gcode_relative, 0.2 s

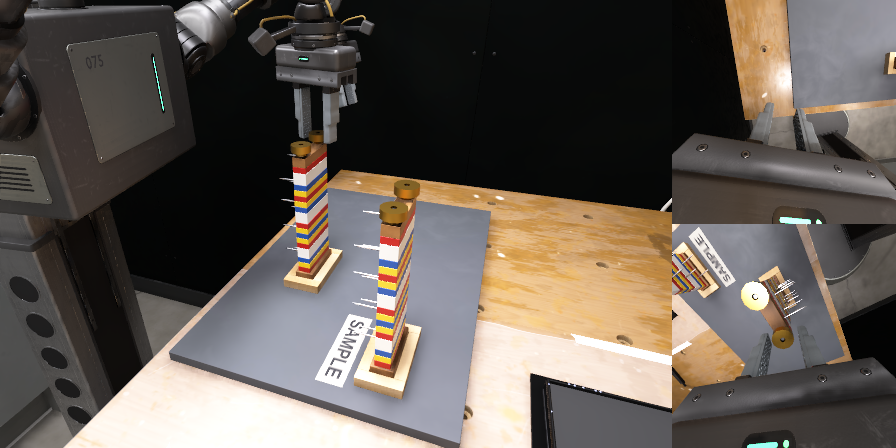R 449 -11 250, 0 0 -100, -91 42 0, 38. L 425 348 219, 27 -13 -95, -44 -90 0, 29. Base. Camera 612 -628 436, -19 86 -48, 98 21 -1

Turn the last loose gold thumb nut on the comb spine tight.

T1 G91 G1 X0.0 Y0.2 Z2.8
